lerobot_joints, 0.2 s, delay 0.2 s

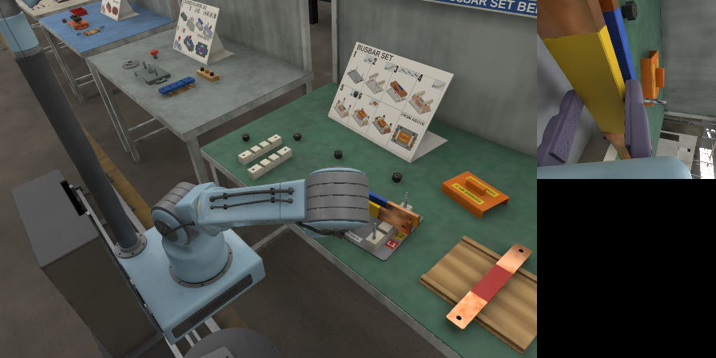R joints 70 63 45 140 -7 -67 65, 509 -153 71, 94 8 -33, 33 3 95, 40. Torso joints 564. Camera -119 -666 824, 42 65 -63, 78 -62 -12
{"j1.pos": 69.8, "j2.pos": 62.8, "j3.pos": 44.6, "j4.pos": 140.2, "j5.pos": -7.5, "j6.pos": -67.3, "j7.pos": 65.4, "grip.pos": 56, "t1.pos": 564.0}

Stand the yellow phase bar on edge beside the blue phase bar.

{"j1.pos": 69.8, "j2.pos": 62.7, "j3.pos": 44.6, "j4.pos": 140.2, "j5.pos": -7.3, "j6.pos": -67.4, "j7.pos": 65.4, "grip.pos": 71, "t1.pos": 564.3}
